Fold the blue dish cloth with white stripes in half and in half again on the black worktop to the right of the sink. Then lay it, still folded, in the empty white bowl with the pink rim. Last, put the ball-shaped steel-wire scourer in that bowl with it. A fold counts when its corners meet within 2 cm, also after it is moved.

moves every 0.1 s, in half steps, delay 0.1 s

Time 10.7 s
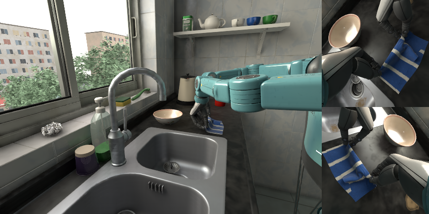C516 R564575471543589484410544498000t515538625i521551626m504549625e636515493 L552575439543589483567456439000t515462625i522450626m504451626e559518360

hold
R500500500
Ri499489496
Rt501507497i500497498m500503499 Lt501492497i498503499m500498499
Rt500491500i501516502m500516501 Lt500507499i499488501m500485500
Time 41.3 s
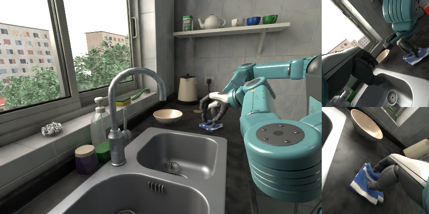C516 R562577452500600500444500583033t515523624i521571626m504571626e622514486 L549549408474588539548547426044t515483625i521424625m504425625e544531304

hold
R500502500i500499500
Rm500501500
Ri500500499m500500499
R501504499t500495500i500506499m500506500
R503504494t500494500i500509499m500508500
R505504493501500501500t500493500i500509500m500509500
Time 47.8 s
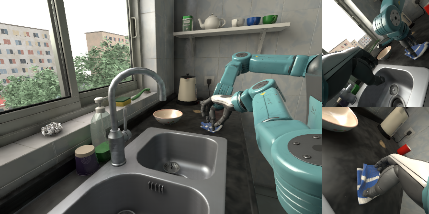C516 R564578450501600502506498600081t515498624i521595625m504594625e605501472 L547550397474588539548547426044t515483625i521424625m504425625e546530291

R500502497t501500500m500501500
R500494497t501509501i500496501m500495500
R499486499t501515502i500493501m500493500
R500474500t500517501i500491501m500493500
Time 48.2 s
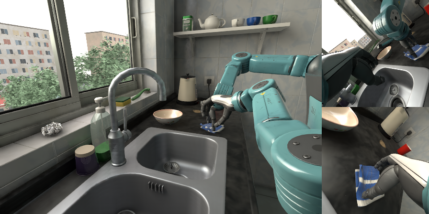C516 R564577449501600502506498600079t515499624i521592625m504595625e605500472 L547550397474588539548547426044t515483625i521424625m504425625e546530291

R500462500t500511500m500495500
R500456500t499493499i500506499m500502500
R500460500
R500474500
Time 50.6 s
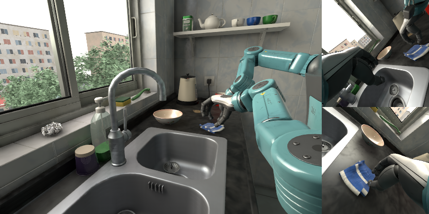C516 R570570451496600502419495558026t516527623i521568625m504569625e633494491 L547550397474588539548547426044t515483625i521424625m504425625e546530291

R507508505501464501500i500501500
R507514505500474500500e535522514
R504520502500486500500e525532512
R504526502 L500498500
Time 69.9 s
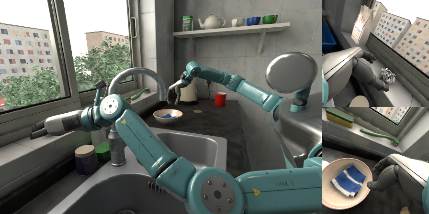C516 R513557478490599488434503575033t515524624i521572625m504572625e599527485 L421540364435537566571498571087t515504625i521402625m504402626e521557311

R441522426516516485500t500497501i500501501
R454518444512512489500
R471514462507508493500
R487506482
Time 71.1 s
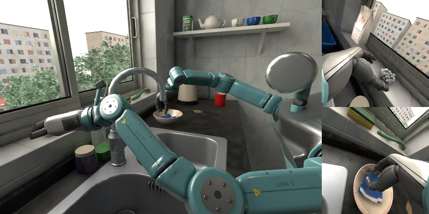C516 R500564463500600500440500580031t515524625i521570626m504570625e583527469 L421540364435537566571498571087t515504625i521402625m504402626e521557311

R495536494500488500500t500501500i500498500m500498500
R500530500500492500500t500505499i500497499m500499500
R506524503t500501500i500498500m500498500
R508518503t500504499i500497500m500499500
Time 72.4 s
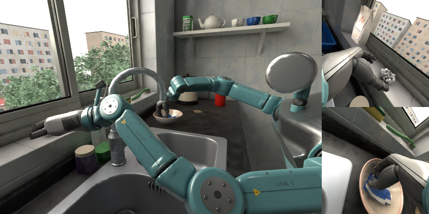C516 R501573463500600500435500576022t515528625i521565625m504566625e585531473 L421540364435537566571498571087t515504625i521402625m504402626e521557311

hold
R501502501
R501504501
hold
R500502500
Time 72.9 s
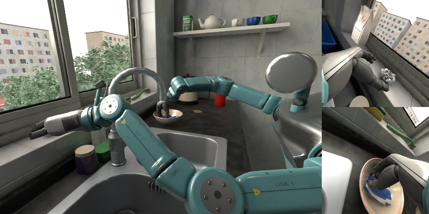C516 R501574463500600500435500576022t515528625i521565625m504566625e585531474 L421540364435537566571498571087t515504625i521402625m504402626e521557311

hold
hold
R500504500
hold
R501504501
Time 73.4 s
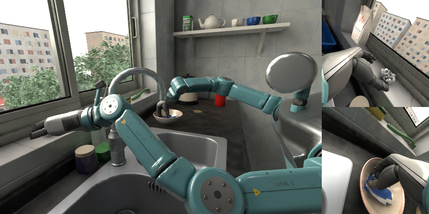C516 R501574463500600500435500576022t515528625i521565625m504565625e585532474 L421540364435537566571498571087t515504625i521402625m504402626e521557311

hold
R500502500
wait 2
R500502500
R500506500i500501501
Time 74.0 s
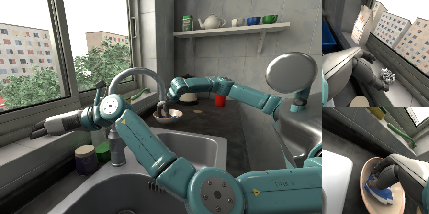C516 R502574463500600500435500576022t515528625i521565625m504565625e585532474 L421540364435537566571498571087t515504625i521402625m504402626e521557311

hold
Ri500501500
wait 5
Rt500499500i500502501m500501500
R500504500501500501500t500492499i500508500m500506500
R501502499504500502500t500485499i500515500m500512500
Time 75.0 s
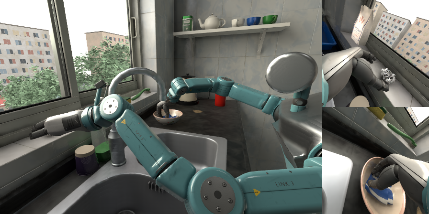C516 R502575463500600500435499576022t515529624i521565625m504566625e585532474 L421540364435537566571498571087t515504625i521402625m504402626e521557311

Rt500483499i500517500
R499500499501500501500t500485500i500515500m500508500
R499490499t501488500i500511500
R499478499m500501500
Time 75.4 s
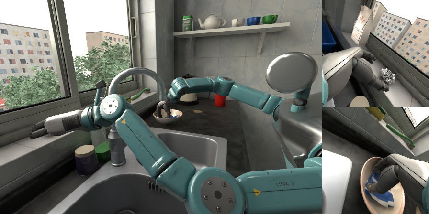C516 R502574463498600502435497576048t514515623i521579625m504577625e586531474 L421540364435537566571498571087t515504625i521402625m504402626e521557311

R499464499499504499500t502498501i500504500
R500454500497510497500t501510501i500493500m500498500
R497454500497512497500t501518500i500488500m500496500
R497460500496512498500t501521498i500486499m500495499
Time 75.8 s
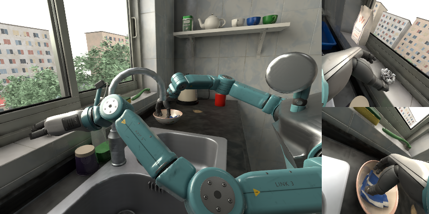C516 R502566463500600501439499579050t516514624i521581625m504577625e584527470 L421540364435537566571498571087t515504625i521402625m504402626e521557311

R499474501499510499500t499499500i500499500m500501500
R499488501500506500500i500503501
hold
hold
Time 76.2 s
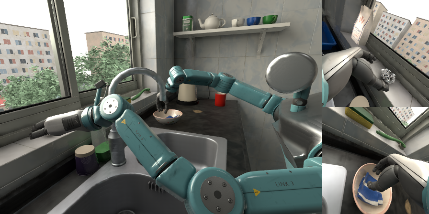C516 R501561463500600500444500583042t515519624i521577625m504577625e583526468 L421540364435537566571498571087t515504625i521402625m504402626e521557311

hold
R509498519496496504500
R522494542490490509500
R537490564485484513500
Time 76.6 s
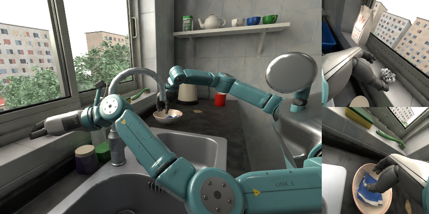C516 R502561466498600498442501582045t515517624i521577626m504577625e588526474 L421540363435537566571498571087t515504625i521402625m504402626e521557311

R545490576481480518500 L500500500e500494497
R550494584479480519500
R551496589478480520500
R548502589476476522500
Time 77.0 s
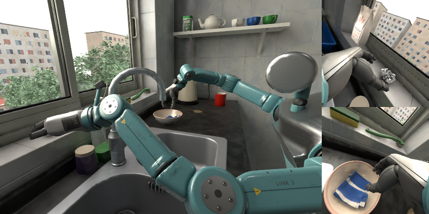C516 R512559482486598483431503572045t515517624i521577626m504577625e607532493 L421540364435537566571498571087t515504625i521402625m504402626e521556311

R548508589475474523500
R548512586475476523500
R544514581476478522500e567538529
R535512565482482516500
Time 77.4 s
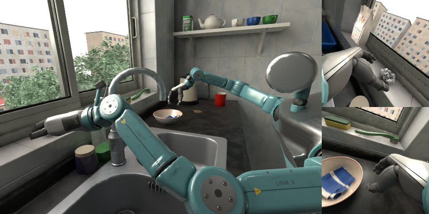C516 R522561499476589462418502558045t515517624i521577626m504577625e624543502 L421540364435537566571498571087t515504625i521402625m504402626e521556311

R525508545488486514500
R512504522
R504502507499498501500
hold
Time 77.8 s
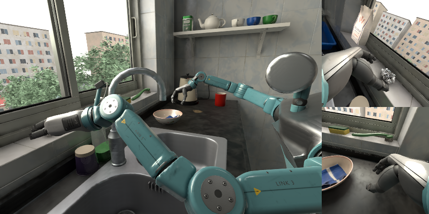C516 R526562507472584453414499550045t515517624i521577626m504577625e628545503 L421540364435537566571498571087t515504625i521402625m504402626e521556311

hold
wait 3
R499500499
hold
hold
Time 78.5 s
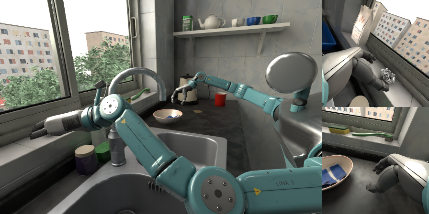C516 R526562507473584453414500550045t515517624i521577626m504577625e628545503 L421540364435537566571498571087t515504625i521402625m504402626e521556311

hold
L490504512501498504500
L479510525503498506500
L474516534503500506500
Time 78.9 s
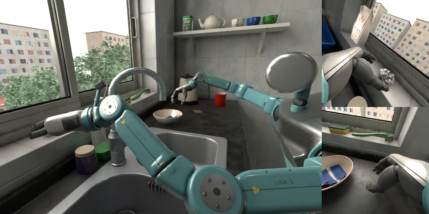C516 R526562507473584453414500550045t515517624i521577626m504577625e628545503 L418541366434535566570499571087t515504625i521402625m504402626e521557314

L473514533504500507500
R500500500 L470516533504498507500
L470518530503498506500
L472520523
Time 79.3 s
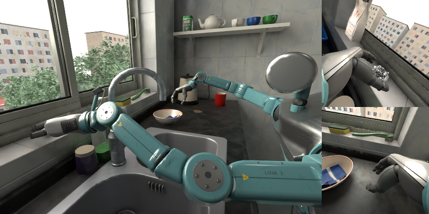C516 R526562507473584453414500550045t515517624i521577626m504577625e628545503 L412544373432531567570500572087t515504625i521402625m504402626e521555325

L477518516
L487510509
L494504503
hold
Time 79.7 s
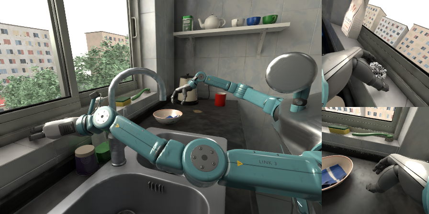C516 R526562507473584453414500550045t515517624i521577626m504577625e628545503 L409547375432530566570500572087t515504625i521402625m504402626e522552331

hold
Li500502500m500502500
Lt500494500i500508500m500508500
Lt500490500i500511500m500511500
Lt500491499i500511500m500512500
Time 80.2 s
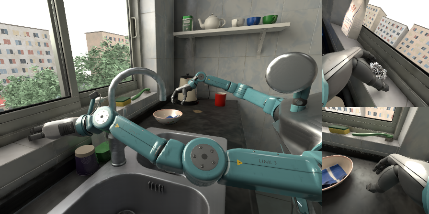C516 R526562507473584453414500550045t515517624i521577626m504577625e628545503 L409547375432530566570500572080t515501625i521407626m504406626e522552331

L500500500t500492499i500511500m500512500
Lt500491500i500511500m500512500
Lt500489500i500511500m500512500
Lt500489500i500512500m500513500
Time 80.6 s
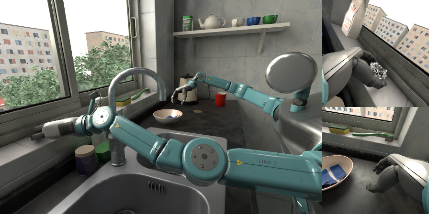C516 R526562507473584453414500550045t515517624i521577626m504577625e628545503 L409547375432530566570500572054t515490625i521421626m504421626e522552331

Lt500490500i500513500m500513500
Lt500490500i500508500m500506500
Lt500490500i500506500m500506500
Lt500495499m500502499
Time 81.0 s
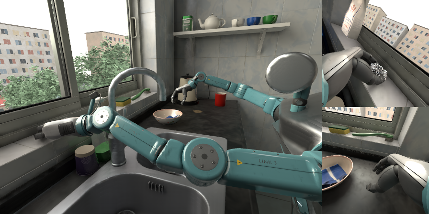C516 R526562507473584453414500550045t515517624i521577626m504577625e628545503 L409547375432530566570500572031t515479625i521433626m504433626e522552332

Lt500495499i500507499m500505499
Lt500491498i500510498m501507498
Lt501488497i500511497m501508498
hold
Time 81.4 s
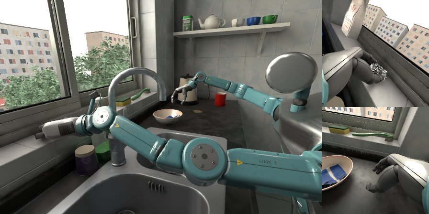C516 R526562507473584453414500550045t515517624i521577626m504577625e628545503 L409547375432530566570500572021t515475624i521440625m504438625e522552332

Lt501490498i499507498m500505499
hold
Lm500504499
Lt500495499i500503499
Lt500497500i500502500m500503500
L501498499t499498500i500501500
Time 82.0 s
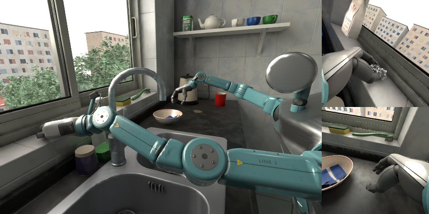C516 R526562507473584453414500550045t515517624i521577626m504577625e628545503 L409547375432530566570500572014t516471624i521444624m504441625e522552332

L508480490t499498500i500501500
L515460484m500503499
L521444475t500497499i500502500
L524438473t500497499e498484459
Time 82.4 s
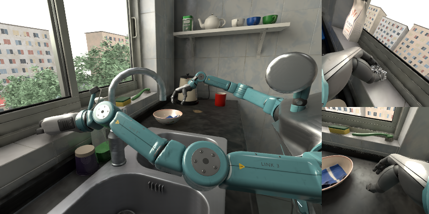C516 R526562507473584453414500550045t515517624i521577626m504577625e628545503 L412539372432530566570500572016t515473625i521443625m504441626e522552326

L520444474i500501500
L517456480500502500500t500497500
L509478489
L503492497
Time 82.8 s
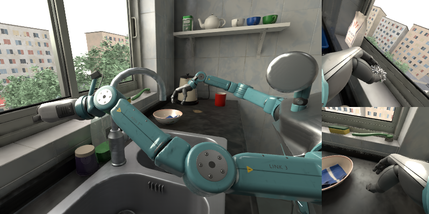C516 R526562507473584453414500550045t515517624i521577626m504577625e628545503 L415530368432530567570500571017t515475625i521443625m504442626e521549320

hold
hold
L514484512496506498500
L530466524489514497500
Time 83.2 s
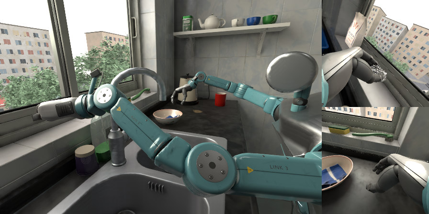C516 R526562507473584453414500550045t515517624i521577626m504577625e628545503 L416529369433531568571501570017t515475625i521443625m504442626e521549320

L551446538482522495500
L564434550476530492500
L574420560472536490500
L579416566469538490500
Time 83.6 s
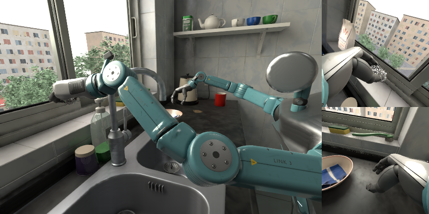C516 R526562507473584453414500550045t515517624i521577626m504577625e628545503 L430516379450546573584507553017t515475625i521443625m504442626e523539322

L583420570469538490500
L584430575469536490500
L590450583471528494500
L592470592473518497500
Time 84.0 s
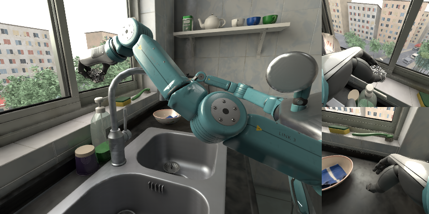C516 R526562507473584453414500550045t515517624i521577626m504577625e628545503 L449502395472565571595511528017t515475625i521443625m504442626e530522334

L589490598473510500500e530470551
Re500500500 L589506600477508502500e526482549
L588526596483508502500
R496508501499500499500 L574560593487506501500
